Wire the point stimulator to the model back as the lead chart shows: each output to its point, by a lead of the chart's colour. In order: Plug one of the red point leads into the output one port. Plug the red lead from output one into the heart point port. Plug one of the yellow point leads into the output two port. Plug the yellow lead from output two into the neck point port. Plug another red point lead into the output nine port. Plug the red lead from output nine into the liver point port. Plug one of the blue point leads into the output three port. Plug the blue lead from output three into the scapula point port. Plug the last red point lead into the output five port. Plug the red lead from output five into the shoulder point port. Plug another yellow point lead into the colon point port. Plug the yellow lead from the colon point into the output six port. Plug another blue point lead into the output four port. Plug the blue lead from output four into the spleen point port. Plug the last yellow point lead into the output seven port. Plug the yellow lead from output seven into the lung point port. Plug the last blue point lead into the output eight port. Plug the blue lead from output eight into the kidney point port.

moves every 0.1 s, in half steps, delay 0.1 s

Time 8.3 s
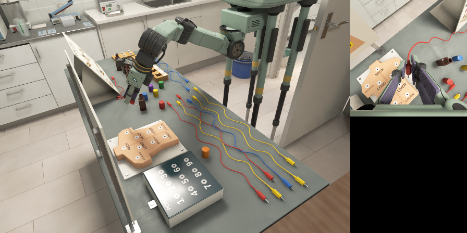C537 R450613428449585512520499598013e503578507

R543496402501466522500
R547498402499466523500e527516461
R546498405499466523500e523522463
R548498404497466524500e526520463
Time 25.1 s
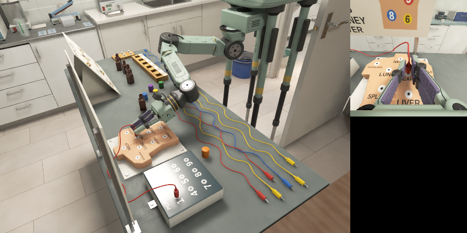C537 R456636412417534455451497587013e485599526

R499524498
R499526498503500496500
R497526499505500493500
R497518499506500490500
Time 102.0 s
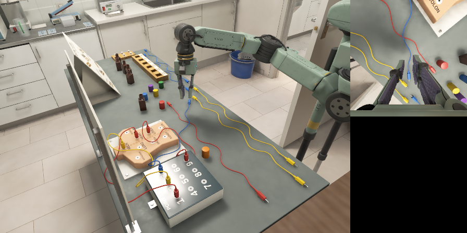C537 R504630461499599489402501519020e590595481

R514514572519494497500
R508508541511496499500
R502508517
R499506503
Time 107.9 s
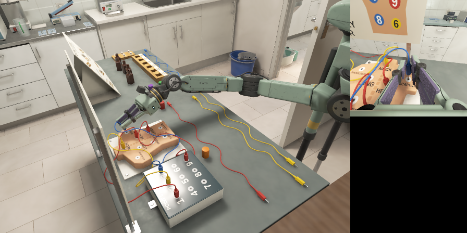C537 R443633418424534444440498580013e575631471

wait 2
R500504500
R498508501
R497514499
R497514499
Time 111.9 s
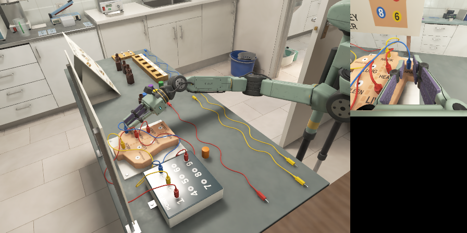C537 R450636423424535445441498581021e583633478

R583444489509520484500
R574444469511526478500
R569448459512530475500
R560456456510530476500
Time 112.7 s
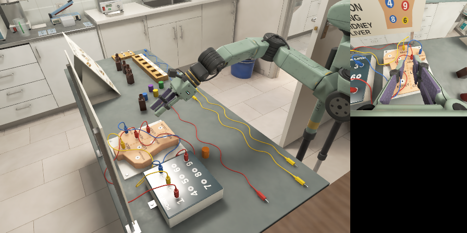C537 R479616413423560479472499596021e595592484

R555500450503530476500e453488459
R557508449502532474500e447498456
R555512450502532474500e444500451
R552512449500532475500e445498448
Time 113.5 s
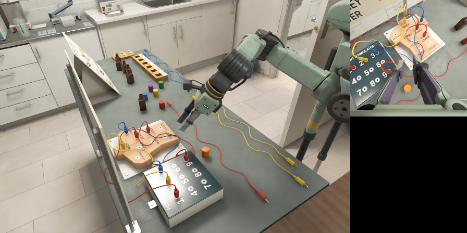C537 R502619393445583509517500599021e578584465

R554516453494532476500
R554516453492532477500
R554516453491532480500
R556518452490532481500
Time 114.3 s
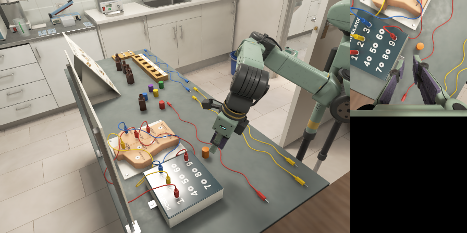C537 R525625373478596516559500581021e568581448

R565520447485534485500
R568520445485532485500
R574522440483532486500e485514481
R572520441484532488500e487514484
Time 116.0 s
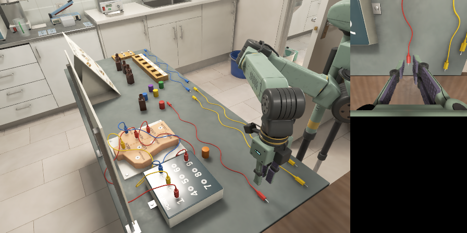C537 R552635351500600500588500548021e563584440

R499560503
R501548502
R500534500
R500518500
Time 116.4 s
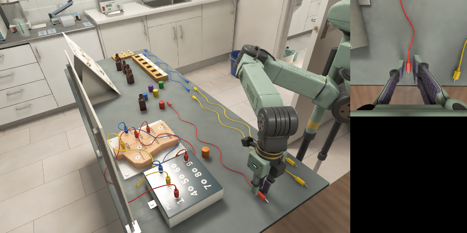C537 R552648351500600500587500549020e561589441

R500508500
hold
hold
R500502500500500500491
hold
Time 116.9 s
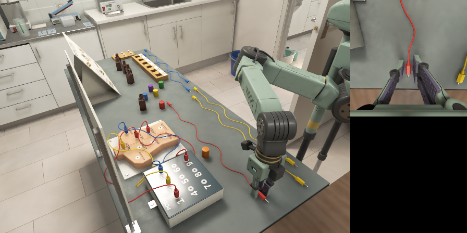C537 R552650351500600500587500549020e561590441

hold
hold
R498484501500498500500e500500500
R497454506503494501500e505484497
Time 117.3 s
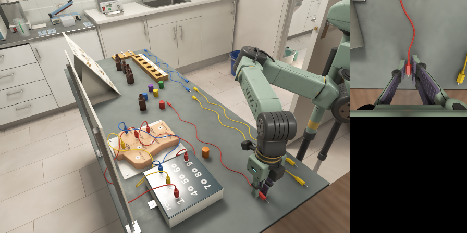C537 R552650351500600500587500549013e561590441

R493422513509488504500e512462493
R491402521515478510500e517446486
R487394527518472513500
R485394531519470515500
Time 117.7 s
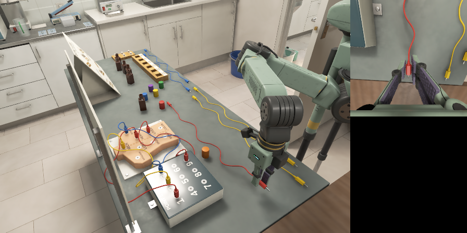C537 R551636354496600505583500556013e563584440

R485398535520468516500
R486404537518468517500
R486410542518468517500
R487416543518468520500e526468515
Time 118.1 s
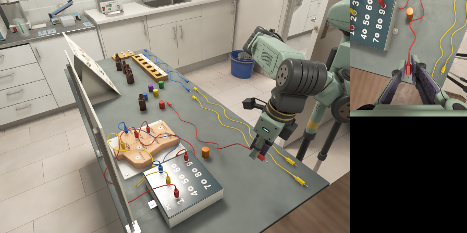C537 R548615360483597515568501573013e569572439

R487420543516468521500
R487424543516468521500
R486428546514468522500
R485430544512468523500
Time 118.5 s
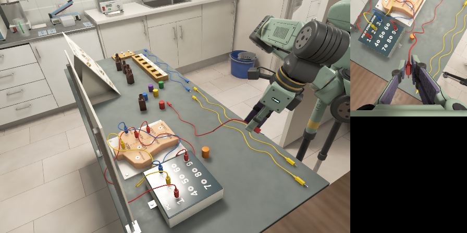C537 R545598369465592520549500587013e575566444

R474436541510470522500
R460446535510470522500
R444470519508468523500
R436500498506468524500
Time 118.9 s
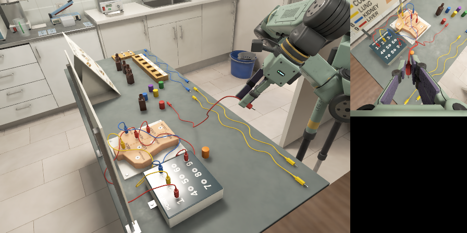C537 R540585378447583516529500596013e580566452

R431524481504470525500
R434536470503470526500e480546518
R438542465503468526500
R439546462500466525500
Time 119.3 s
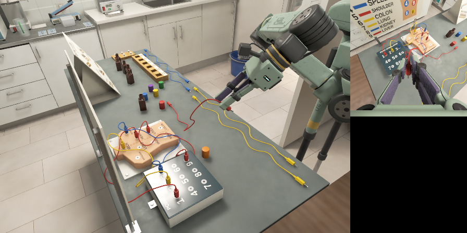C537 R526587376431572506507499600013e578573457

R435548464498466526500
R435550464495468525500
R435554464495468525500
R437556463493468524500
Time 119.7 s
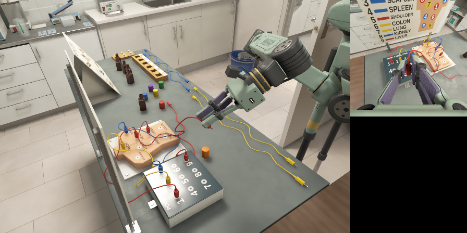C537 R513597369420559488484498599013e575585462

R436566466491466525500
R440580469490466524500
R453590475491470521500
R470596482492474518500
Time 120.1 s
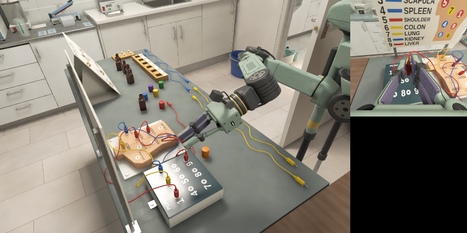C537 R500609362416544467463498593013e573602467

R485584490492482511500
R498568496e512556514
R504542498498498501500
R502522499
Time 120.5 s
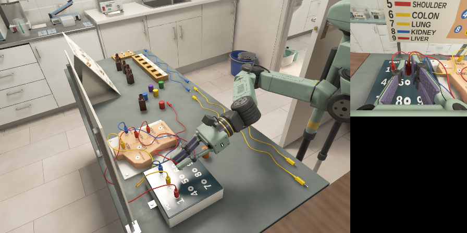C537 R496626360418535455451498587013e575620472

R497512499
R496506497
R499504498
hold
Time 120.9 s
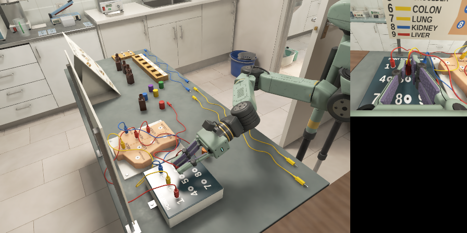C537 R496629359418535455451498587013e575622472

hold
hold
R500504500
R499508498
R496514497
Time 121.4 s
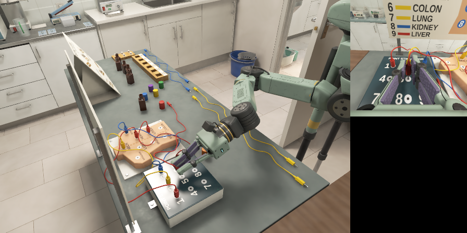C537 R496630359418535455451498587013e575623471

R497514499
R501510502
R507504505
R510502506
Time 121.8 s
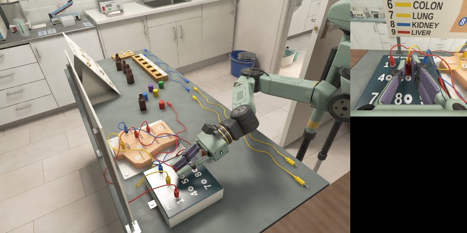C537 R495632359418534455451498587013e575625471

R513504507
R512504505
R510504506
R505506502
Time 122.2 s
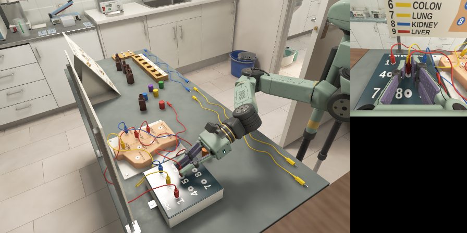C537 R498632360417534455451498587013e576625473

R500506500
hold
hold
hold
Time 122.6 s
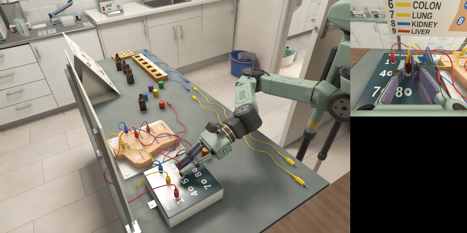C537 R498632361417534455451498587013e576626473

R500508500501500497493
R500512500
R499518498
R499522498
R499524498e500502500
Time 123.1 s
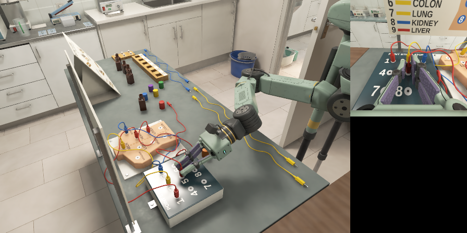C537 R498633361417534455451498587013e577626473

R499526498502500495500e499498503
R497524499504500491500
R497516499506500490500
R499510498503500494500
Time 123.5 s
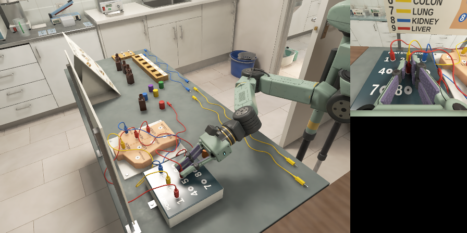C537 R498635361418535455451497587012e576626473

R500504500498500501500
R500502500
hold
hold
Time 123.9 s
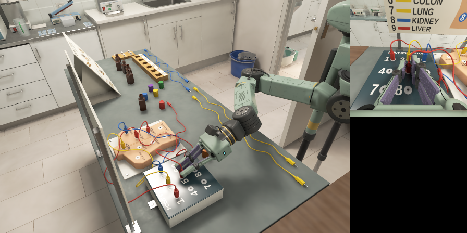C537 R498635361418535455451498587012e576626473

R500502500498500501510
R500502500498500501508
hold
hold
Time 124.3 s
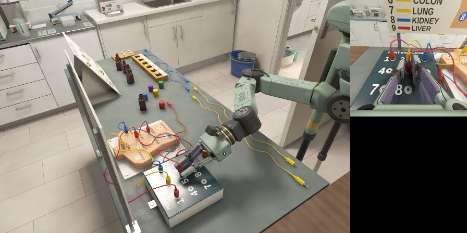C537 R498635361418535455451498587020e577627473

R510494506
R530486518
R545472537501498497500e538472536
R550458555503494494500
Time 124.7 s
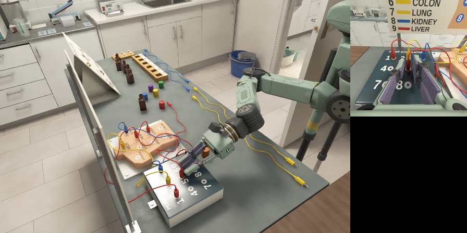C537 R502633363418535455451498587020e578626475

R540450569508486489500
R519452574511478483500
R499452573514472479500
R486452571516470480500
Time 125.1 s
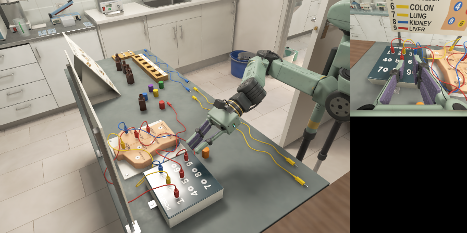C537 R508624377427545449442498581021e593612487

R480456568516470480500
R478466569517470482500
R480480568517470482500
R481492567518470483500
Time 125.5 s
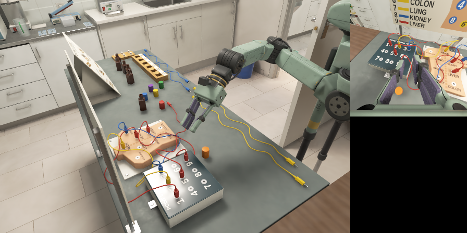C537 R505616392446560442426498567021e600600489

R481500565519470485500
R481508565522468486500
R481512562522470486500
R483514561523470488500
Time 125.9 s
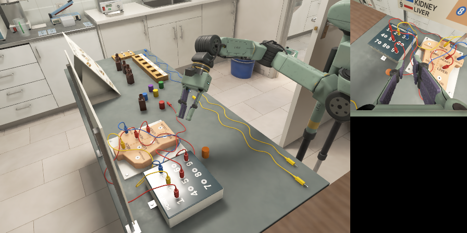C537 R501616405466573441413499549021e595602487

R483518561524470489500
R481518562525470491500
R481518562525470491500
R482518564526470493500
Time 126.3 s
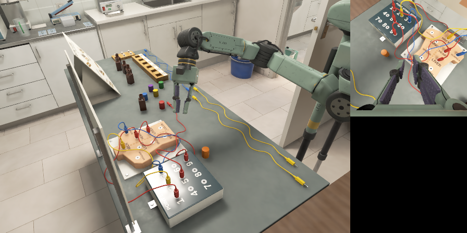C537 R497619418484584448404499528020e587600481

R482518564527470495500
R482520564526470497500
R482520564526470497500
R483520566527470499500
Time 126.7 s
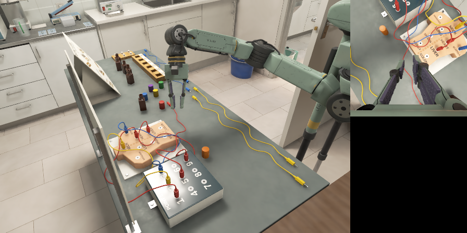C537 R494623431497592460400500506021e580597474

R484520568526470502500
R484520572526468502500
R482520576524468503500
R480522577525468505500
